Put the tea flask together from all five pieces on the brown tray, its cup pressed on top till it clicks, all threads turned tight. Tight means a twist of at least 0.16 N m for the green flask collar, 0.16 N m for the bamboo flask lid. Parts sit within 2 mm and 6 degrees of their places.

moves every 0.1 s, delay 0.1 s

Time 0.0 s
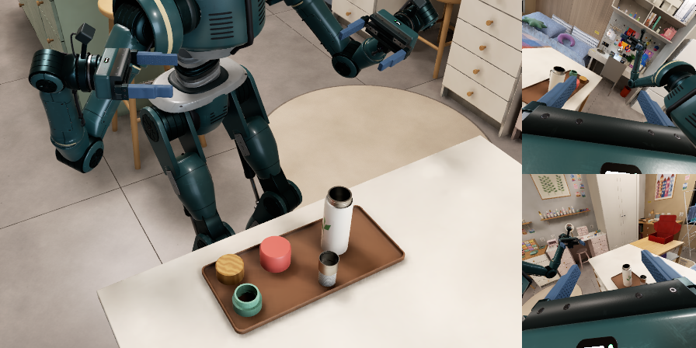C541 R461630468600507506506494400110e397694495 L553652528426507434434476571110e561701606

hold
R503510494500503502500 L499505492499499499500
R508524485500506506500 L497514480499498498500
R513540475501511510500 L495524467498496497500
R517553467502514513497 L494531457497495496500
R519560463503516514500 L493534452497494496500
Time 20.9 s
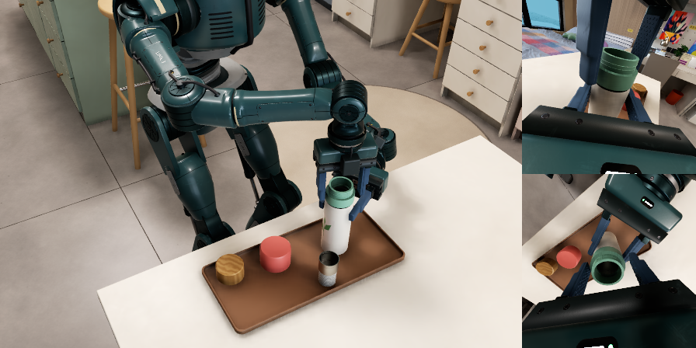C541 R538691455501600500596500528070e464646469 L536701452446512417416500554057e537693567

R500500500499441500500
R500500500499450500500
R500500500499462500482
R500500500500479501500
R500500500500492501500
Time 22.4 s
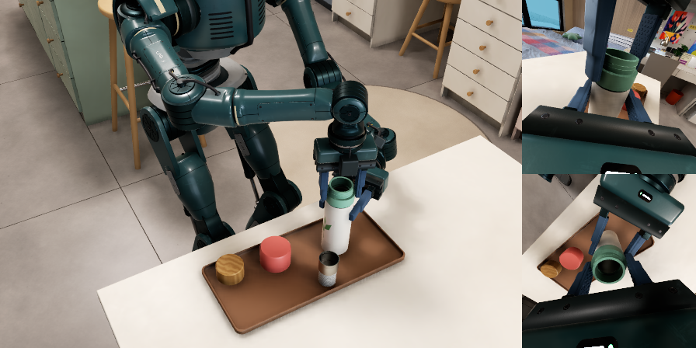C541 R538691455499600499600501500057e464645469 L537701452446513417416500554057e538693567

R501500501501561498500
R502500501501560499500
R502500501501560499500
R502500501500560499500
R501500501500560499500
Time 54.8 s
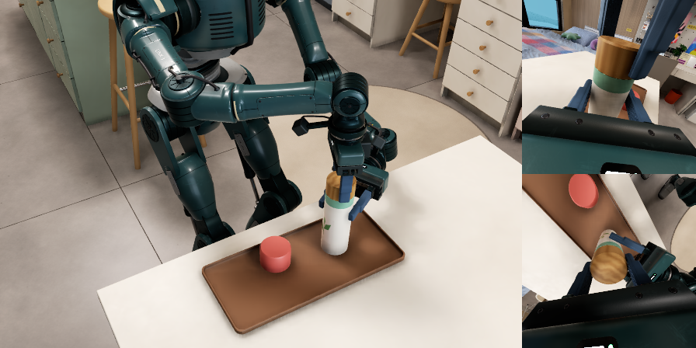C541 R538687455500600500491500600057e464644469 L536701452445513417417500555057e538693567

hold
hold
R500497500500498499500
R499485500499488499500
R496472499498476498500
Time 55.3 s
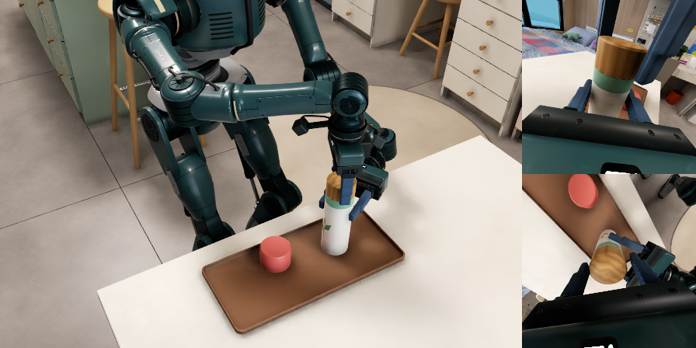C541 R538687455500600500491500600072e464643469 L536701452446513417416500554057e538693567

R489463499496465496500
R480464500494458494500
R468472499491456492500e453498485
R459485499488457491500
R455500498485458491500
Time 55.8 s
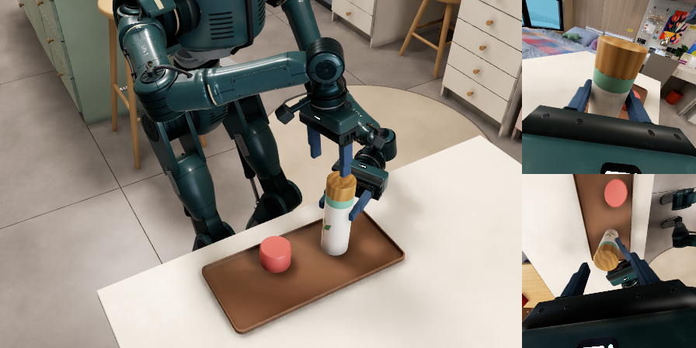C541 R529671455511599494434512574072e451638464 L537701452446513417416500554057e537693567

R456513499483459491506
R458524499481459492500
R463530499479460494506
R465537499476461495500
R469541498474462496504
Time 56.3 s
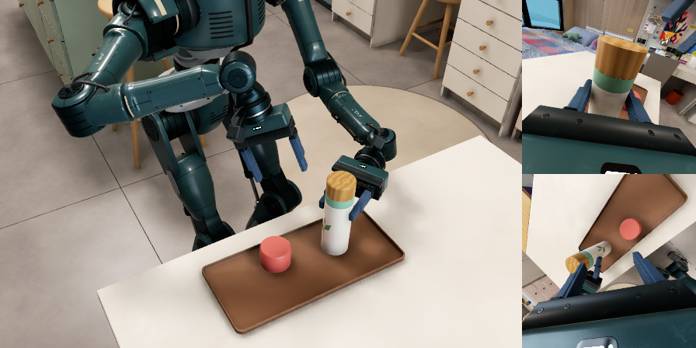C541 R507679454537591481407538500083e413646464 L536701452446513417416500554057e537692567

R474542497472463498500
R482542495471464499500
R492543493470466501500
R501540492472469502500
R507531493478476503500
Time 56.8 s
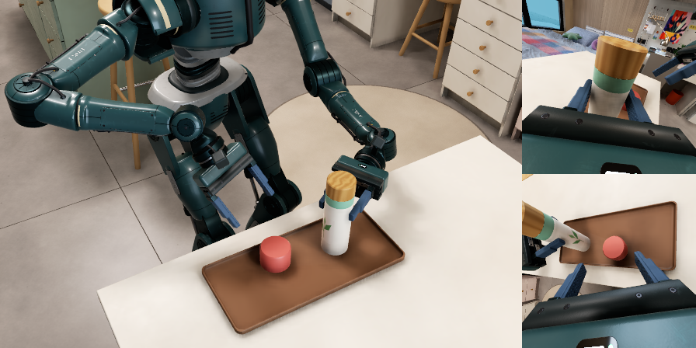C541 R495701452558576470435521427087e389648475 L536701452446513417416500554057e537692567

R509520494485485502500
R506510497493493501500
hold
hold
hold
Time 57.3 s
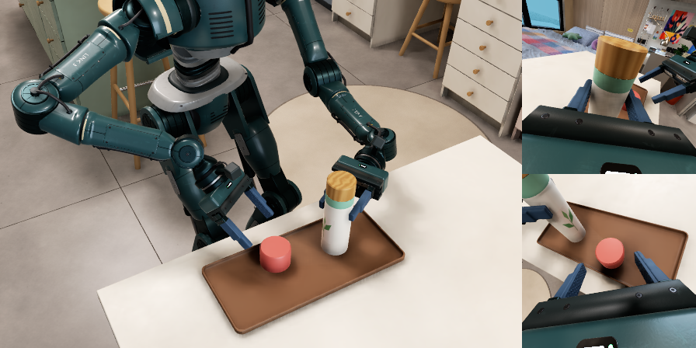C541 R498711449564571469456500410087e391651474 L536701452446513417416500554057e537692567

hold
R501501499
R506509495
R513519492
R517524490
R518525490e522513491
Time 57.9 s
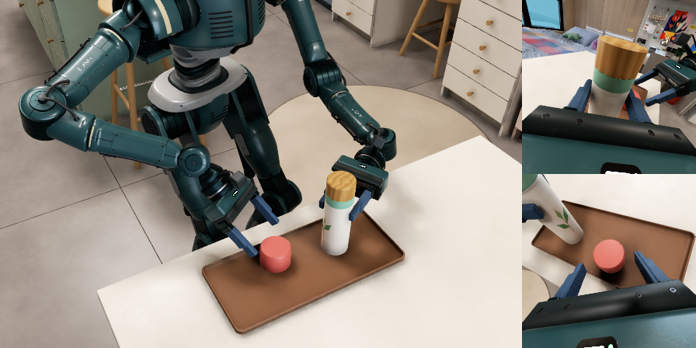C541 R502716447564571469456500410087e394654473 L536701452446513417416500554057e537692567

R514520492499500500500
R510513494
R505507498500500500500
hold
hold
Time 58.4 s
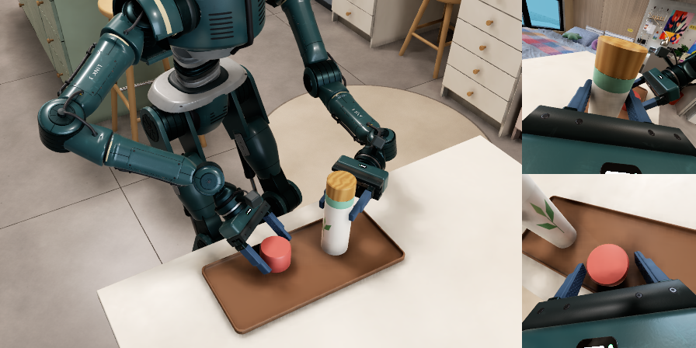C541 R508724444564570469456500410087e402659470 L536701452446513417416500554057e538693567

hold
R499499500500500500466
hold
R500500500
hold
hold
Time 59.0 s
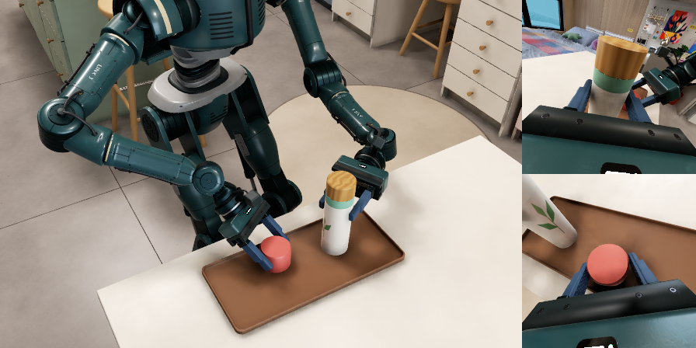C541 R507724444564570469456500410064e402659470 L536701452446513417416500554057e538693567

hold
R500495500
R500485500
R501469500
R503455501500499500500
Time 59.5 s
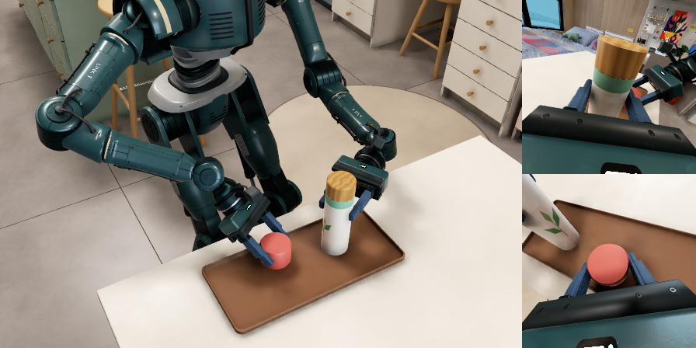C541 R507720444564571469456500410064e401658470 L536701452446513417416500554057e538693567

R506444502
R508440502500498500500
R512441504500497500500
R516442505500497500500e512484493
R521445507500497500500
